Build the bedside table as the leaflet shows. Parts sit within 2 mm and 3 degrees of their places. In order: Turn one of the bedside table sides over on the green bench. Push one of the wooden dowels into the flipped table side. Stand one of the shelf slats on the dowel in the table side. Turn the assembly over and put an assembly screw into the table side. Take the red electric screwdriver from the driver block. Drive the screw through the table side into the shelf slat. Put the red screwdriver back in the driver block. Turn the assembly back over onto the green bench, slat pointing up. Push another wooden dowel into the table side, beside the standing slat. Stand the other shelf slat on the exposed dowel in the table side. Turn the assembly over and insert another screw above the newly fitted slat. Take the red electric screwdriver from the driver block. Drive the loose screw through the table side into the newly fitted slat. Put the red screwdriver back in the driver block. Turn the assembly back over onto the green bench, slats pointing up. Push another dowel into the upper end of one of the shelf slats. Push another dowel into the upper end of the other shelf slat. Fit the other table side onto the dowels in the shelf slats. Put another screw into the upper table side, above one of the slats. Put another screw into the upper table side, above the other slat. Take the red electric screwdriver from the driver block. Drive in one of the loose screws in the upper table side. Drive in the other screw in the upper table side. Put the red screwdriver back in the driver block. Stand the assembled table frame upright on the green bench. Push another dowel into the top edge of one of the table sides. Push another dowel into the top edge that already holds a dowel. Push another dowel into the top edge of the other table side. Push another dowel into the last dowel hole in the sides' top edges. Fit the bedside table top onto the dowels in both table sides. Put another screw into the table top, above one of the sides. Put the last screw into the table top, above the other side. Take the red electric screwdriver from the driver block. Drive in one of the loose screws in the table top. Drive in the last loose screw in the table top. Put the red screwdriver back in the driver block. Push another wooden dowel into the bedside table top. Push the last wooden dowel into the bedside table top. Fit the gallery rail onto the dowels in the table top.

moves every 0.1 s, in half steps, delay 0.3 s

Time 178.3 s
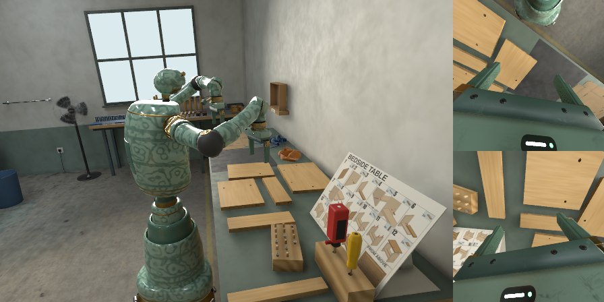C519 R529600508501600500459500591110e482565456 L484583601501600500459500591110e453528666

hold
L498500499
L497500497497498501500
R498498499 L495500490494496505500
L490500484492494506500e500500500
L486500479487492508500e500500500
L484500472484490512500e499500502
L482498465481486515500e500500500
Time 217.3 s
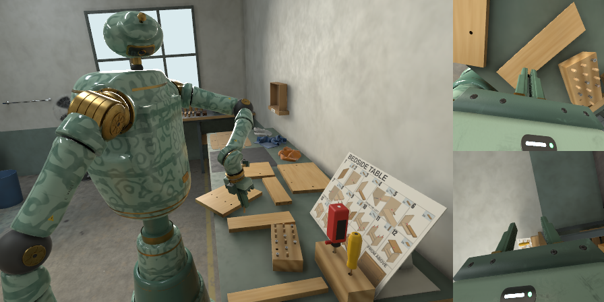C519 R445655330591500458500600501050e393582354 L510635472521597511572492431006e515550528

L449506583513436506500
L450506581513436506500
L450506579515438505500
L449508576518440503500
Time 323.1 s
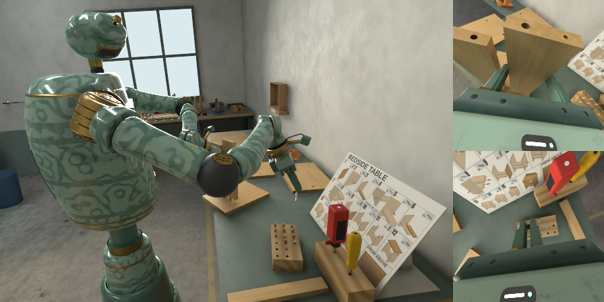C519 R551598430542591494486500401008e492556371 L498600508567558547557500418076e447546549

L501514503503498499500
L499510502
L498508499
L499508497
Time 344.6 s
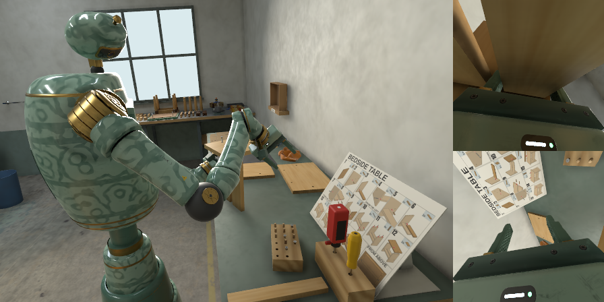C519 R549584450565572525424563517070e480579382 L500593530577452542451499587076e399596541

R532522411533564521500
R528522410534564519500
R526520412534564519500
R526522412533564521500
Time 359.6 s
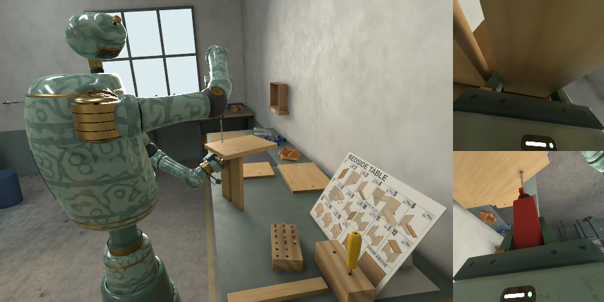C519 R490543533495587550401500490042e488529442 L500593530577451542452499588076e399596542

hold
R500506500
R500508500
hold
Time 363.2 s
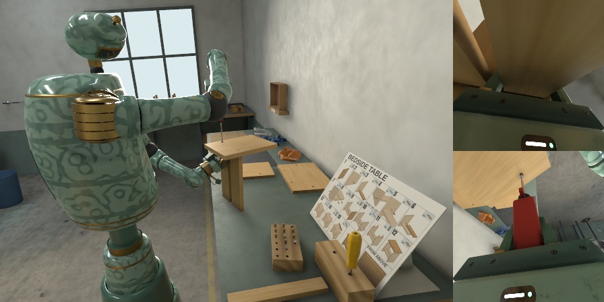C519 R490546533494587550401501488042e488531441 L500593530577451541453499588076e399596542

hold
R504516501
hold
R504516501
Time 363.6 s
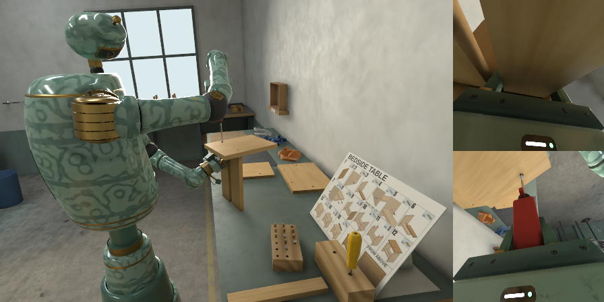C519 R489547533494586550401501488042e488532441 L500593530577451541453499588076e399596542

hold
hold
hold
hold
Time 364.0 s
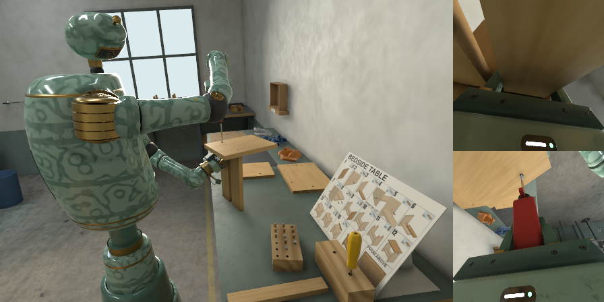C519 R490547533494586550401501487042e488532441 L500593530577451540453499588076e399596542

R504512501
hold
hold
hold
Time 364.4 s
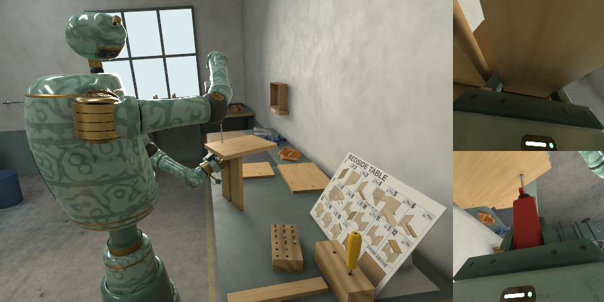C519 R490548533494587550401501487042e488533441 L500593530577451540453499588076e399596542

R502510501
R502510501
R502510501
R504510501
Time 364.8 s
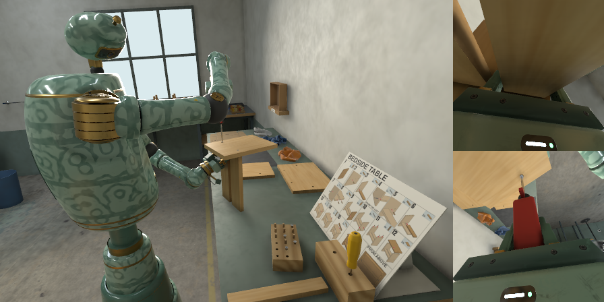C519 R490548533494587550401501487042e488533441 L500593530577451540454499589076e399596543

R504512501
hold
R502512501
R504514501
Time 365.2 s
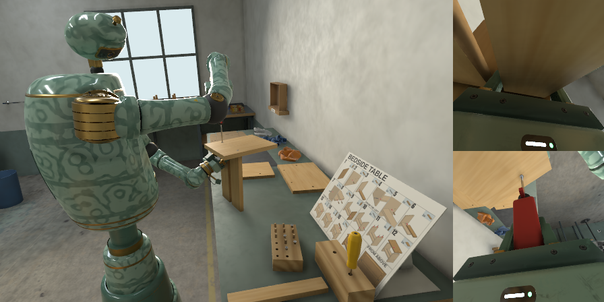C519 R490549533494587550401501487042e488533441 L500593529577451540454499589076e399596543

hold
R504514501
hold
hold
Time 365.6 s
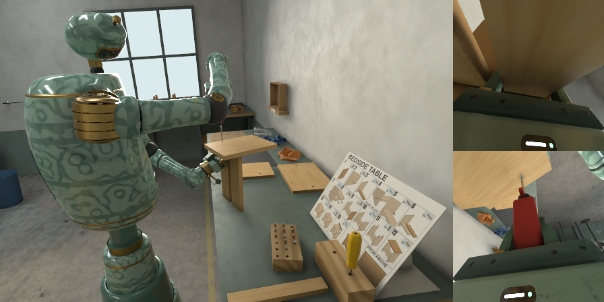C519 R490549533494587550401501487042e488533441 L500593529577451540454499589076e399596543

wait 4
R504504499
R503496499499508502500
R501496498499500502500
R497494497499492502500
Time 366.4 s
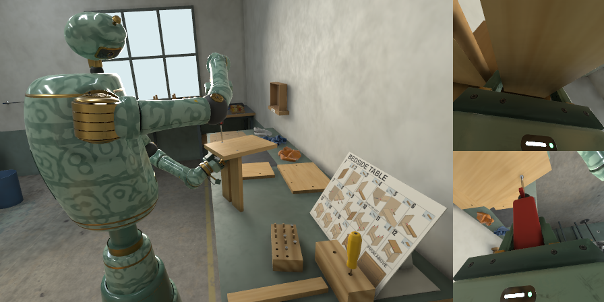C519 R489549533494587550401501486042e488533441 L500593529578451539454499589076e399596543

R497494497499492502500
R498490499
R498486499500498500500
R499482497
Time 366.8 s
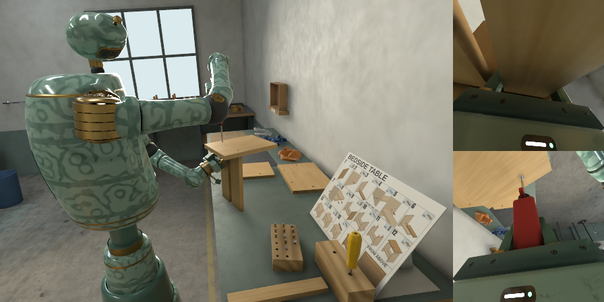C519 R490549533491587549402500482042e488533441 L500593530577452542452499588076e399596542

R499486497
hold
hold
hold
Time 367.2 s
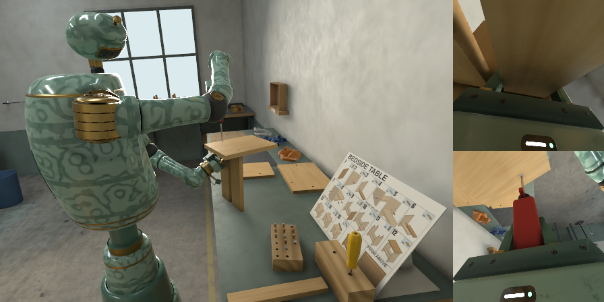C519 R490546533491587549402500481042e488531442 L500593530577452542451499587076e399596542

R505476491500502500500
R519458481499506497500
R547468452497514495500
R573488427498522493500
R586498414496526492500
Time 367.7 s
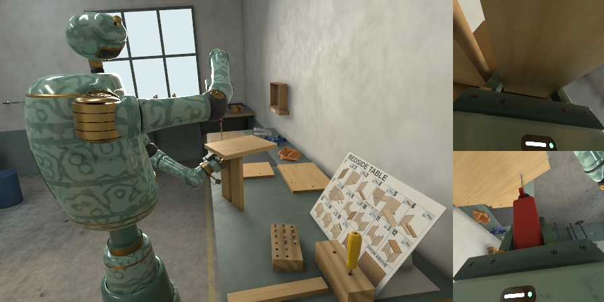C519 R490543532491587549402500482042e488528441 L500593530577452542451499587076e399596542

R584500411496528492500e533508429
R581506410496530492500
R579514407495532494500
R579524407497532497500
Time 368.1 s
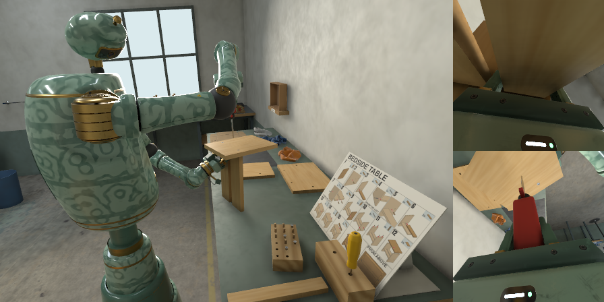C519 R506541516504588547400505498042e496529426 L500593530577452542451499587076e399596542

R574534410498532499500
R567542412499534502500
R563544413499534502500e504536432
R561548412501534503500
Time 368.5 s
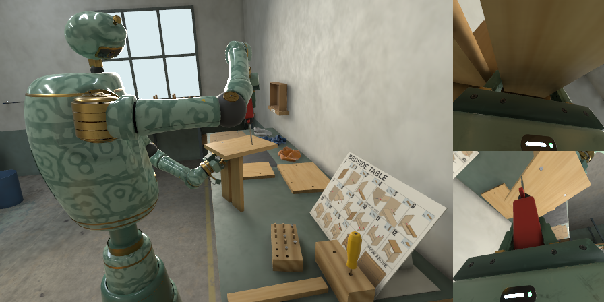C519 R523545497518588543403509522042e501532409 L500593530577452542451499587076e399596542

R559550412501534503500
R557552411501536504500
R555552410501536504500
R554552408501536503500
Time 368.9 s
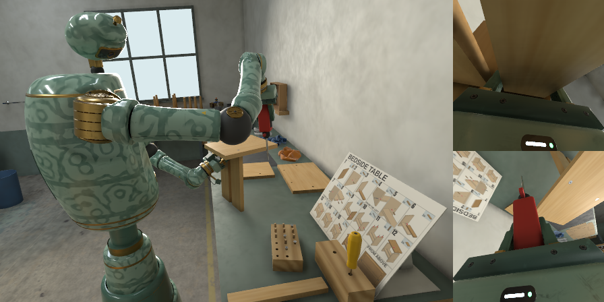C519 R538556478527589538412507546042e501540394 L500593530577452542451499587076e399596542

R552550407502536501500
R550550407502538501500
R548550406502538501500
R547550404502538501500
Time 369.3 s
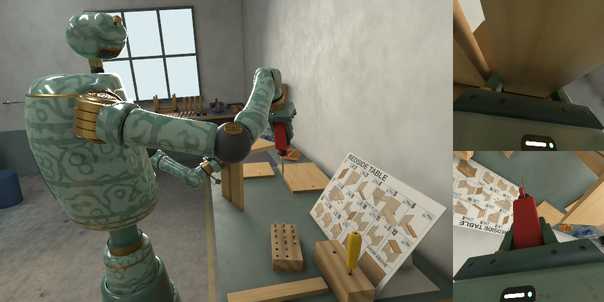C519 R550568458534589531427504568042e498546381 L500593530577452542452499587076e399596542

R545550403502538501500
R543550402503538499500
R542548400501538498500
R540548399501538496500
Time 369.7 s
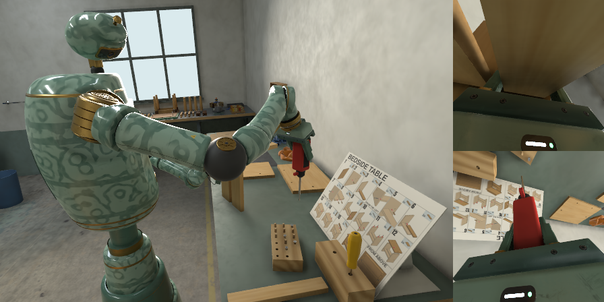C519 R561579437541589522450502586042e494550370 L500593530577452542452499587076e399596542

R539546403503538497500
R532540418503532497500
R522530436501524496500
R511514466501514498500
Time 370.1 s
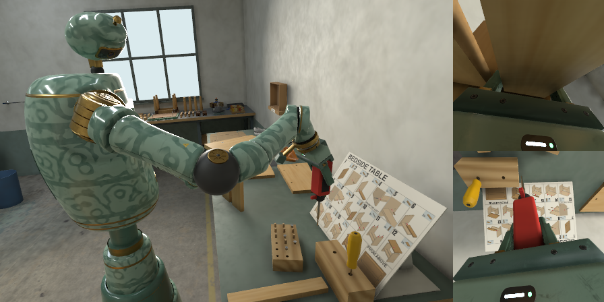C519 R571591416546588510476501597042e490553363 L500593530577452542452499587076e399596542

hold
hold
hold
hold
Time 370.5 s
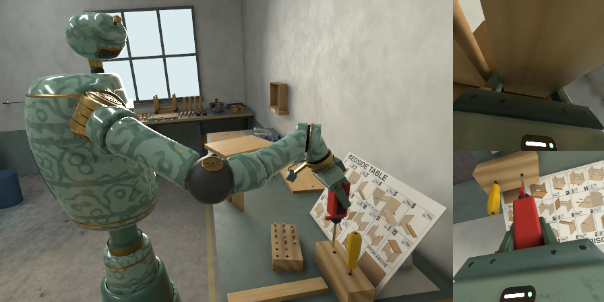C519 R575597404549587504492500600042e488554361 L500593530577452542452499587076e399596542

R498498499
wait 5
R502506501501500498500
R506516500
R504522499501500498500
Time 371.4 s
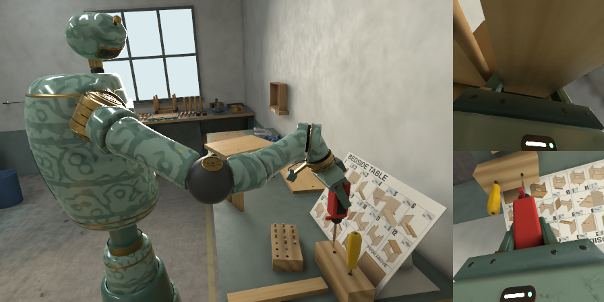C519 R575597404549587504491500600042e488554361 L500593530577452542452499587076e399596542

R500520500
R497520501
R498520499
R499526497
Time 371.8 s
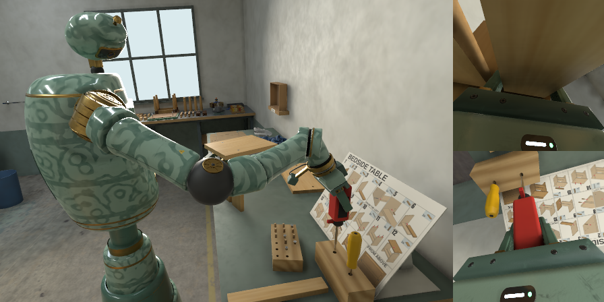C519 R576601404550587505491500600042e488556362 L500593530577452542451499587076e399596542

R498530499
R498526499
R498518499
R498510499
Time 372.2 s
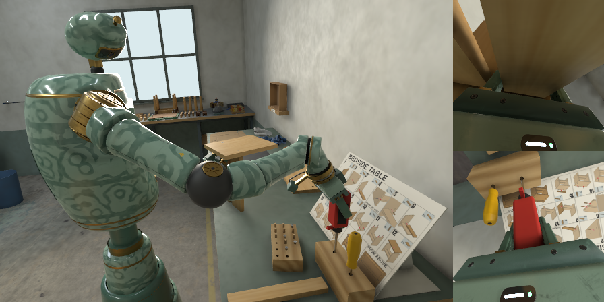C519 R576607404550587505491500600042e487558363 L500593530577452542451499587076e399596542

hold
hold
hold
hold
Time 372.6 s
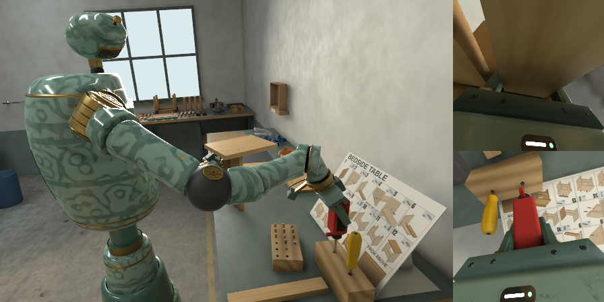C519 R576610404550586505491500600042e487560364 L500593530577452542451499587076e399596542

hold
R499494502
hold
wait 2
R498518499
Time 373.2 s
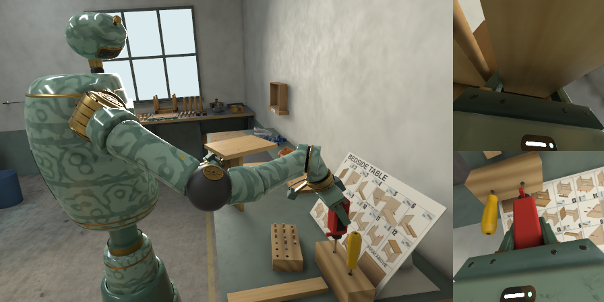C519 R576610405550587505491500600042e487559364 L500593530577452542451499587076e399596542

R498536499
R500536500
R500520500
R498508499
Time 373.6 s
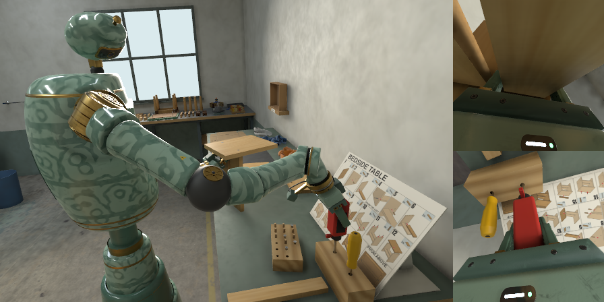C519 R576614405550587505491500600042e487561365 L500593530577452542451499587076e399597542

hold
hold
hold
R500500500500500500528 L498476499499502497500
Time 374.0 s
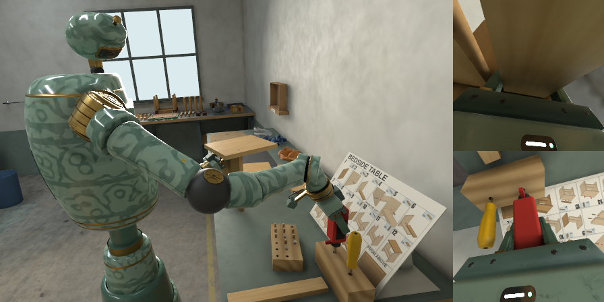C519 R576617405550586505491500600042e486562365 L500593530577452542451499587076e399597542

L500454500500502500500
R498500499 L501436498506502502500
L501436496515502505500
L502450494524502510500
R496494499 L502464494528500511500e503474537
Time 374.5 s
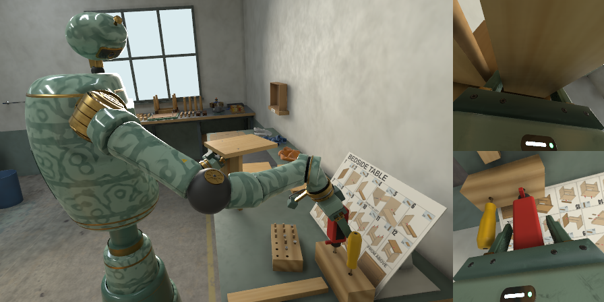C519 R576618405550587505491500600070e487562365 L500588529579454541452496588076e398595546

R486476498 L502472492529500509500e504474533
R471452497 L503474490529500509500e504476528
R458428495 L503480490530500511500e504478528
R452412493 L503484490530500511500e504480526
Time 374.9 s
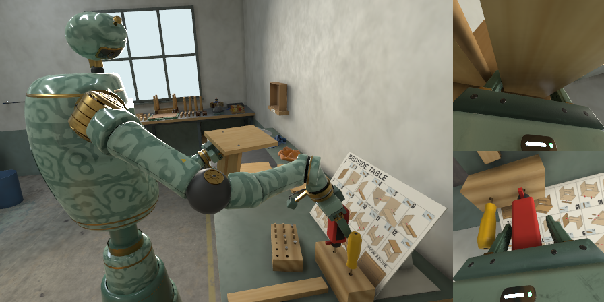C519 R576617405550587505491500600070e486561364 L501580528585456530455472585076e398589555

R456402495 L504492489527500513500e504480522
R466400496 L505496489528500511500
R484410497 L506502487530502511500
R500426500 L506508487531500514500
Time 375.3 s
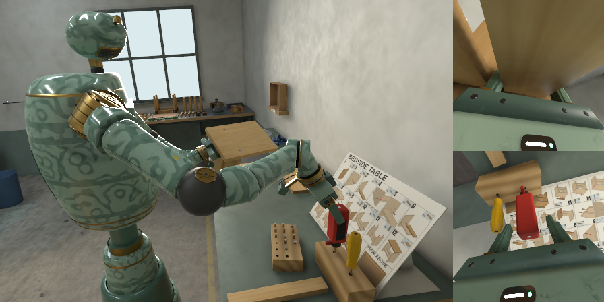C519 R567601404550586505491500600070e483555354 L502578526590461520460447575076e398584561

R506456500 L506512487529500513500
L505514485530502511500
L505516485531500514500
R496498499 L505518485529500513500
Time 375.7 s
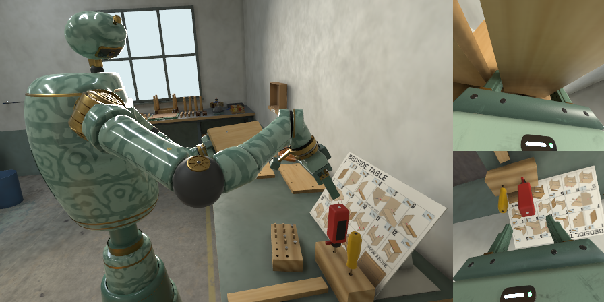C519 R565583404550586505491500600070e485549353 L503580523595469511469426559076e399580564

L505522485530500511500e515488507
L507528485532500512500
L507536485531500514500
L505540483531502514500
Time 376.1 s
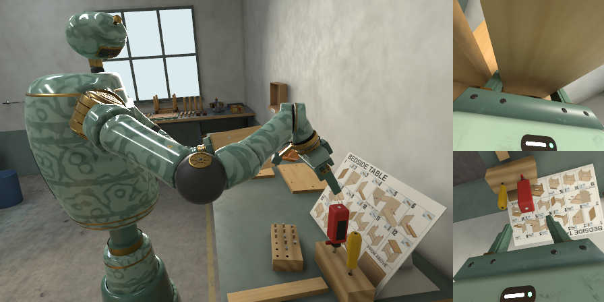C519 R565583404550587505491500600070e485549353 L504585521597478505478412543076e400578566

L505542485533500515500
L505546485533500515500
L505546485531500516500
L505542485533500516500e525494495
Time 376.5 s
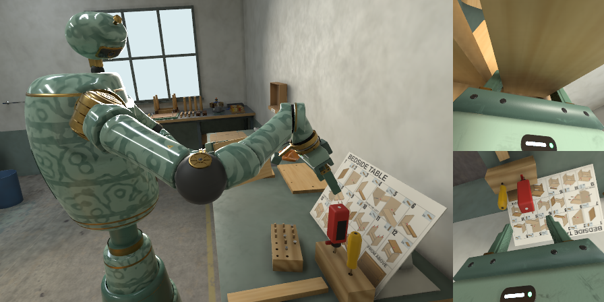C519 R565583404550587505491500600070e485549353 L506595517600491501491402517076e404577565

L505534485535502515500e526492496
L505528485533502515500e523494495
L504520487533500515500
L504512487533500515500
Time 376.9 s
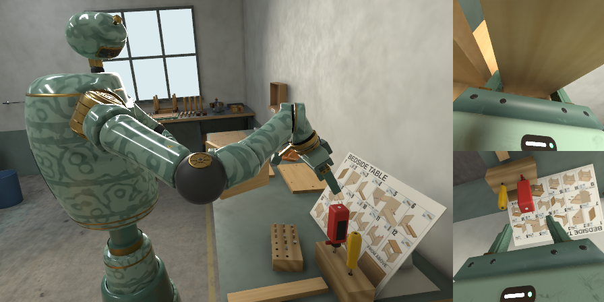C519 R565583404550587505491500600070e485549353 L508606514600504501504400492076e409577563

L504508487533502515500
L502510488535502515500
L504510489535502515500
L504512489535502515500
